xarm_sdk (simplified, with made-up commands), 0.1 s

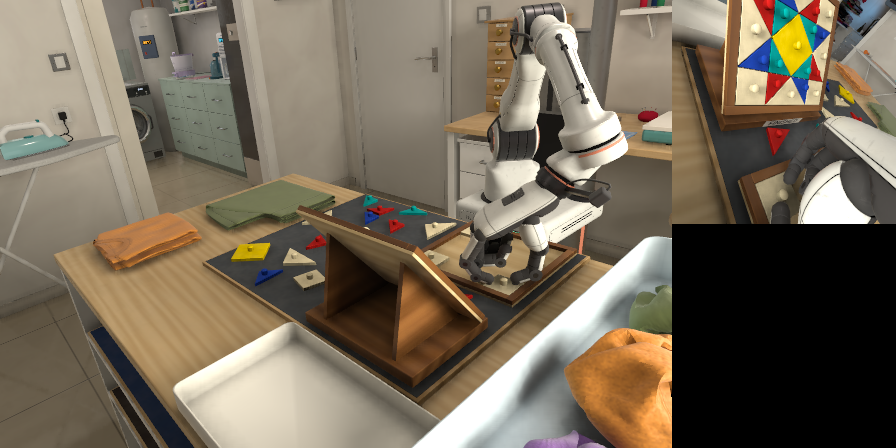R 575 328 24, -1 0 -100, 67 -75 -1, 12, tips 24 44 155, 24 92 156, 9 62 103, -14 56 91, -30 55 82. Base. Camera 1251 775 510, -53 -75 -40, -79 61 -10
arm.set_servo_cartesian([574.9, 327.6, 23.6, -179.6, 0.1, 41.8])
arm.set_gripper_position(77)
arm.move_thumb(24.0, 43.6, 154.6)
arm.move_index(24.4, 92.4, 156.3)
arm.move_middle(9.3, 62.2, 103.3)
arm.move_ring(-13.6, 56.4, 90.6)
arm.move_little(-30.0, 54.5, 81.9)
base.move(0.0, 0.0, 0.0)

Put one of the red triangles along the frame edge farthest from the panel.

arm.set_servo_cartesian([575.1, 327.2, 28.5, -179.6, 0.1, 41.8])
arm.set_gripper_position(70)
arm.move_thumb(24.2, 43.2, 154.6)
arm.move_index(24.4, 90.1, 156.1)
arm.move_middle(8.3, 62.0, 105.2)
arm.move_ring(-13.6, 56.3, 92.7)
arm.move_little(-30.1, 55.4, 83.9)
base.move(0.0, -0.1, 0.0)
